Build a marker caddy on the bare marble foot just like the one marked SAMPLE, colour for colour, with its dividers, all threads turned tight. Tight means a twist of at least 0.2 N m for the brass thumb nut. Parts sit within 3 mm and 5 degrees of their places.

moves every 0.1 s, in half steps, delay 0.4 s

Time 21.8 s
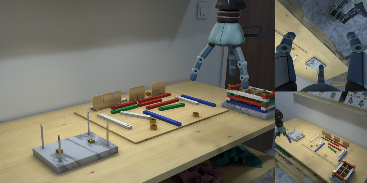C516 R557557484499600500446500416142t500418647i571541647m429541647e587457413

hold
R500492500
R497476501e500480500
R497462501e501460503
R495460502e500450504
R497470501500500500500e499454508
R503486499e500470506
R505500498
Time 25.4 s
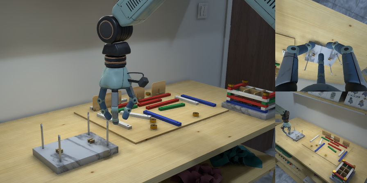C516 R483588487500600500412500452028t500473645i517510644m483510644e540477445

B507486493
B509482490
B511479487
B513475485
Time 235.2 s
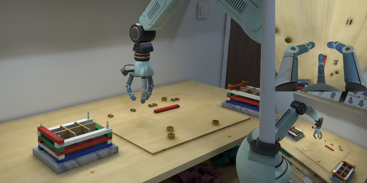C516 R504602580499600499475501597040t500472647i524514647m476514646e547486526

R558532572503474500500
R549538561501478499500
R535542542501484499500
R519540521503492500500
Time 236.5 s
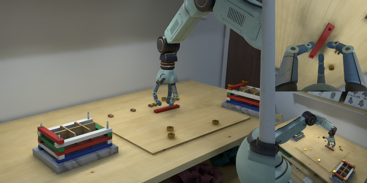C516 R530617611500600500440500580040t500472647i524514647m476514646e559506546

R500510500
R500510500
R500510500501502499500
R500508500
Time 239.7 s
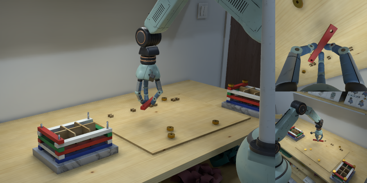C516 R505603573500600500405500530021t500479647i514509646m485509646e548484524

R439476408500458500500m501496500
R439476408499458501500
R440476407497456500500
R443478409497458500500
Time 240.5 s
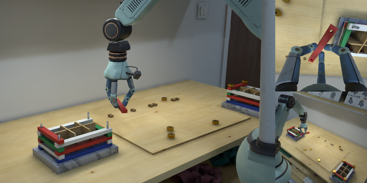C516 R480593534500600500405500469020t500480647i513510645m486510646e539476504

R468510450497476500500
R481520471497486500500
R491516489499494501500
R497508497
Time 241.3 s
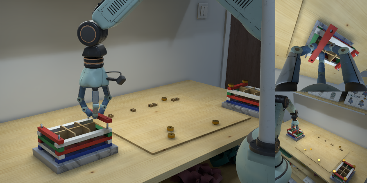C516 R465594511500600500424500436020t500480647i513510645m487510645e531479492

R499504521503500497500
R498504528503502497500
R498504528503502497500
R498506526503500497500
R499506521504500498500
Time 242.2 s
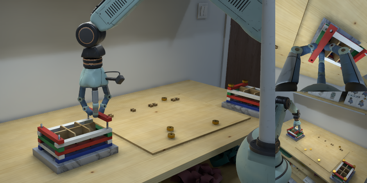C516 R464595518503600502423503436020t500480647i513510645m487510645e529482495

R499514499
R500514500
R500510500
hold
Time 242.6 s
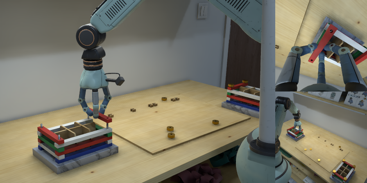C516 R464597519503600503423504436020t500480647i513510645m487510645e528483496

hold
hold
R500500500500500497500
hold
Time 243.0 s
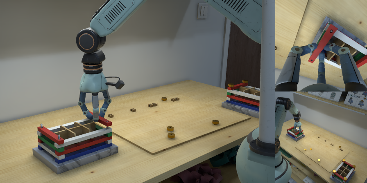C516 R464600519503600503423504436020t500480647i513510645m487510645e527484496

R499504499
R499508499
R500510500
R500510500
R500510500
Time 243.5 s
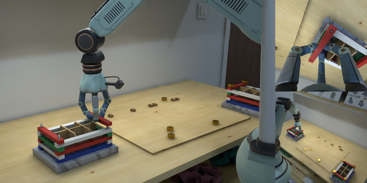C516 R464600519504600503423505436020t500480647i513510645m487510645e527485496

R500510500
hold
hold
Rt500505498m500498500
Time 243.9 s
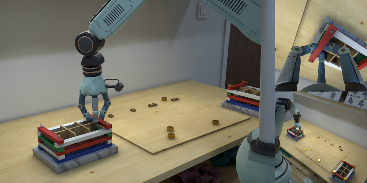C516 R464602519504600503423505436020t500480647i513510645m487510645e526486496

Rt500502499i499499500m500499500
Rt500499500i501500500m499500500
Rt500497500i503501500m498501500
Rt500495500i505502500m496502500
Rt500493499i509504500m491504500
Rt500495500i507503501m492503501
Rt500498500i506502501
hold
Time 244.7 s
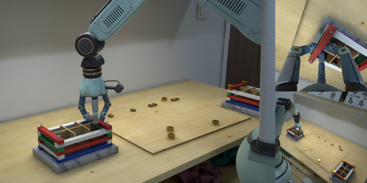C516 R464603519504600503423505436023t500477647i514511645m486511645e526486496

hold
R500498500
R501482501
R507464501500498500500
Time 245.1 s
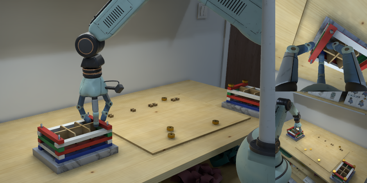C516 R464603519504600503423505436038t500472647i522514646m478514646e526486496

R536466509499488499500
R568480518497476500500
R592496525497466500500
R605510526497462500500
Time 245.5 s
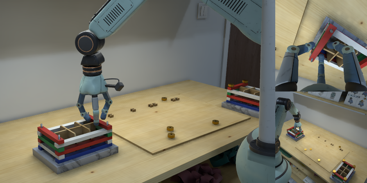C516 R465599519504600503423505436038t500472647i523514646m477514646e527484496

R608518526497462500500
R608524529497460500500
R607526527497462500500
R602528526499464499500
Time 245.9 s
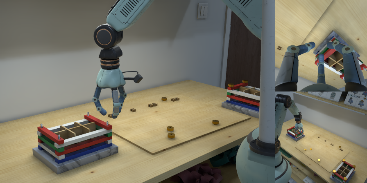C516 R480597523503600503437504422038t500472647i523514646m477514646e535476497

R597530523499464499500
R592532522497466500500
R580532521499472501500
R571536518500474500500
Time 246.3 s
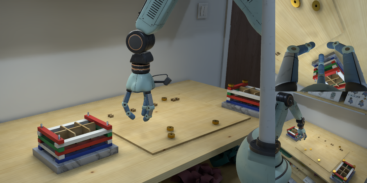C516 R504603529501600501462501407038t500472647i523514646m477514646e545470502

R550536512500482500500
R527532506500490500500
R511520503
R504508501
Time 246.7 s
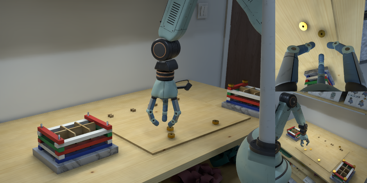C516 R523610534500600500485500401038t500472647i523514646m477514646e551469509

hold
hold
hold
R496502502
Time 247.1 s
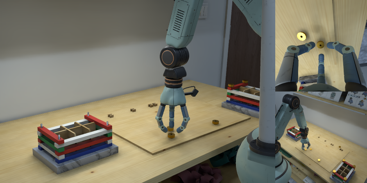C516 R528616535500600500493500400038t500472647i523514646m477514646e551473514

R493506502
R493508502
R496508502
R499510501
R499510501
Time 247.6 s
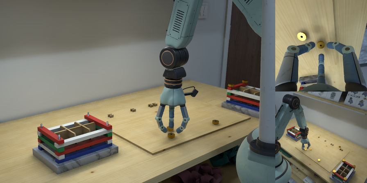C516 R528616536500600500492500400038t500472647i523514646m477514646e551473514

R500510500
R500510500
R500510500
R500510500
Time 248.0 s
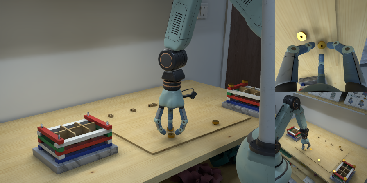C516 R527618536500600500492500400038t500472647i523514646m477514646e549474515

R500512500
R500512500
R500510500
R500500500
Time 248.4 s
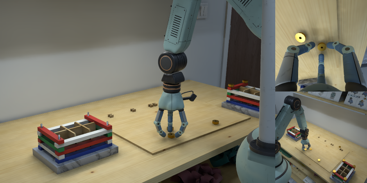C516 R527620536500600500492500400038t500472647i523514646m477514646e548476516

hold
hold
hold
Rt500501499
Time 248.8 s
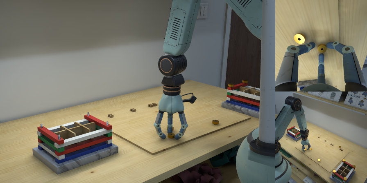C516 R527622536500600500492500400038t500473647i523514646m477514646e547478517

hold
Rt500503499i499499500m501499500
Rt500510500i492495500m508495500
Rt500502500i497498499m503498499
Ri499499500m500499500
Rt500504500i498499500m504497500
Rt500504501i501500501m503498501
Rt500504500
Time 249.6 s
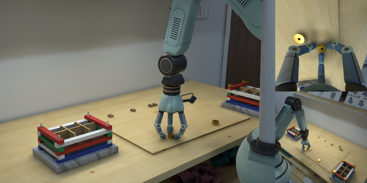C516 R527622536500600500492500400027t500479646i519511647m481511646e547478517

Rt500500499i498499499m501499499
Rt500503498i493496497m504497497
Rt500505497i491495496m507496496
Rm506497497
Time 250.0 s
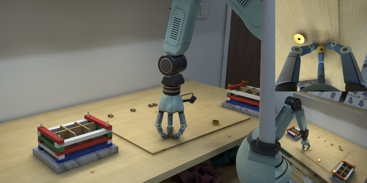C516 R527622536500600500492500400025t500481647i520511647m483510647e547478517

R496482499500498500500t500506498
R490458496500494500500
R469442484500482500500i493495497
R441438469500468500500
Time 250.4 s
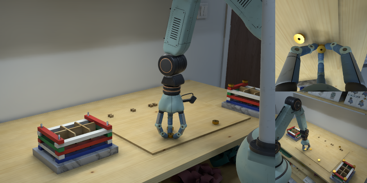C516 R527622536500600500492500400022t500481646i518510646m485508645e547478517

R418438458500458500500
R408442451499452499500
R403448448497448500500
R398452447499446501500
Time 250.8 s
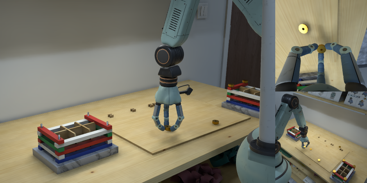C516 R520611532500600501506501400021t500482646i518511646m485508645e549470509

R401456450499446501500
R406460451499448501500
R411468454499452501500
R418478455499456501500
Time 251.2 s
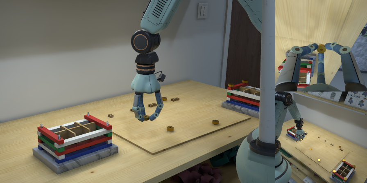C516 R499599521500600501544500410021t500482646i518511646m485508645e546467498

R437496467499468501500
R461514480499480501500
R481514490499490501500
hold
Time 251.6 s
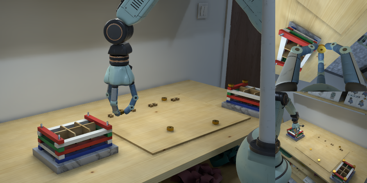C516 R479591510500600500573500432021t500482646i518511646m485508645e539470492

R500500500
hold
R500500500500500500500
R500504503500488500500i494494497
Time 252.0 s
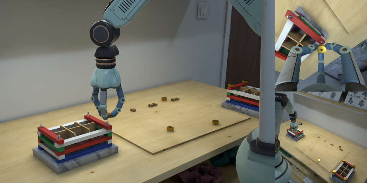C516 R474593508500600500580500439021t500482646i518511646m485508645e536473491

R500508508500472500500
R500512508500470500500
R500514506500478500500
R500510503500488500500
hold
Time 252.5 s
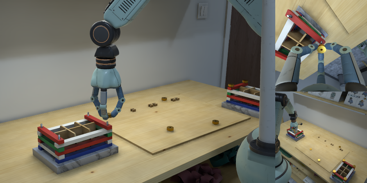C516 R474594508500600500582500442022t500482646i518510646m485508645e535473491

R500500500500498500500
hold
hold
R500502500
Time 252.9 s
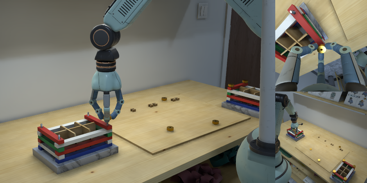C516 R474596509500600500590500457022t500482646i518510646m485508645e534475492

R500506500
R501508499
R501508499
R500508500
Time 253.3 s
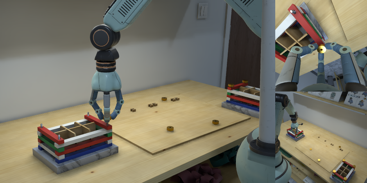C516 R474596509500600500591500458022t500482646i518510646m485508645e534475492

R500510500
R500506500503500500500
hold
R500500500500500500500i493496497m506496498
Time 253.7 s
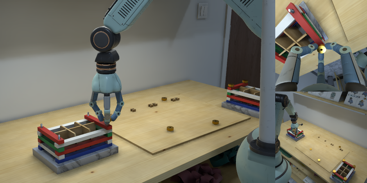C516 R474598509500600500591500458021t500482646i518510646m485508645e533475492

hold
R500500503
R499500501500508500500t500508496i490494495m510495495
R500500500500520500500i489494495
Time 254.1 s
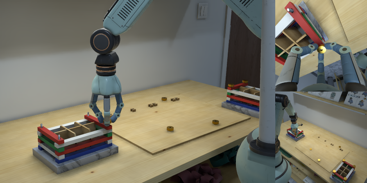C516 R474599509500600501591500458022t500482646i518509646m484509645e533476492

R500500500500552500500
R500500500500592500500
R500500500500612500500
R500500500500618500500
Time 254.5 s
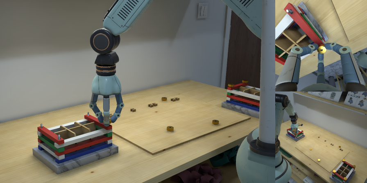C516 R474599509500600500587500452021t500483645i518510646m484508646e533476492

R499500501500618500500
R499500501500616500500
R500500500501618499500
R500500500501618499500
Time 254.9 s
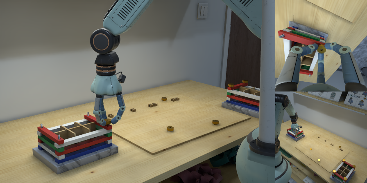C516 R474599509500600500538500408021t500482645i518509646m485508646e533476492

R500500500500618500500
R500500500500620500500
R500500500500618500500i488496495
R500500500503616500500
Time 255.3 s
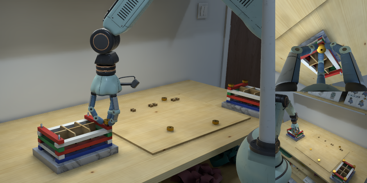C516 R474599509500600500453500412021t500482645i518509646m485508645e533476492

R500500500501618499500
R499500499500618500500
R499500501501616501500
R499500501501616501500
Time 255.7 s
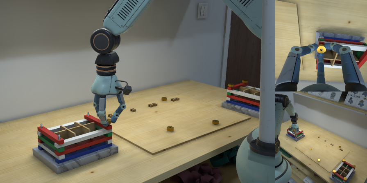C516 R474599509500600500400500493021t500482646i518509646m485508645e533476492

R499500499500618500500
R497500500500620500500
R499500501500618500500
R500500500503618500500
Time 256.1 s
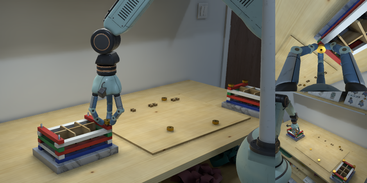C516 R474599509500600500424500565021t500482646i517510646m484507645e533476493

R500500500503618500500
R497500500500620500500
R499500501500618500500t499508497i491495496m511496495
R499500501501616499500
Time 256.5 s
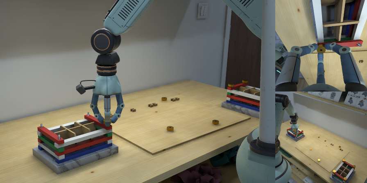C516 R475599509500600499504501600021t500482646i517510646m484507646e533476493

R499500499503618500500
R500500500501618501500
R500500500500582500500
R499502501500536500500
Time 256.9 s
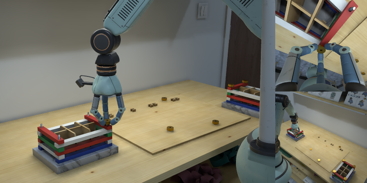C516 R474599509500600500580500560021t500482646i516510646m484507646e533476492

R500502500500508500500t499507496i490494495m512495494
R501500501t499507497
Rt499506497i491495496m511496495
R499500501500492500500t500503499i496498498m505498498
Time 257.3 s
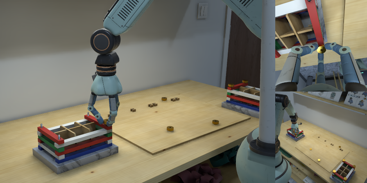C516 R474599509500600500600500494021t500482646i517510646m484508646e533476492

R500500503500480500500t500500501i500501500m499500500
R500500503500448500500t500498500i502501500m498501500
R500500503500408500500t500496500i504502500m497502500
R501500501500388500500
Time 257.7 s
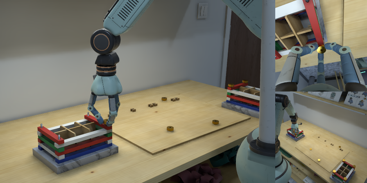C516 R474599509500600500600500493021t500482645i517510646m484508645e533476492

R500500500500382500500i502501500
R500500500499380499500m499502500
R500500500499382499500t500498500i501500500
R500500500497382500500m499502501
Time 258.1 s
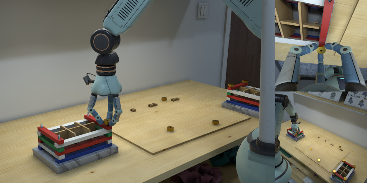C516 R474599509500600500586500551028t500479646i520512646m480510646e533476492

R500500500499384501500t500498501m499501501
R500500500500382500500
R500500500500382500500
R500500500499382499500t500499500
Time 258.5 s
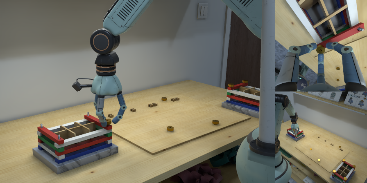C516 R474599509500600500524500597031t500477646i521512646m480511646e533476492

R500500500499382499500i500500501
R500500500497384500500
R500500500497384500500
R500500500500382500500
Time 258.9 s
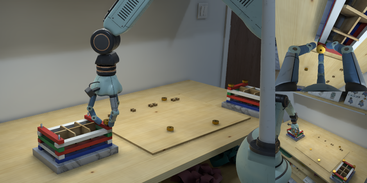C516 R474599509500600500439500579033t500476647i521512646m479512647e533476492

R500500500500382500500
R500500500500384500500
R500500500500384500500
R500500500499382499500
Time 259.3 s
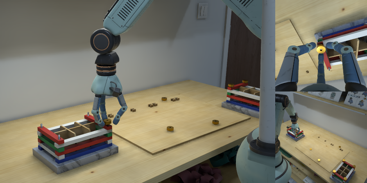C516 R474599509500600500400500490034t500475647i522512647m479512647e533476492

R500500500499382499500
R500500500499382501500
R500500500499382501500
R500500500500384500500
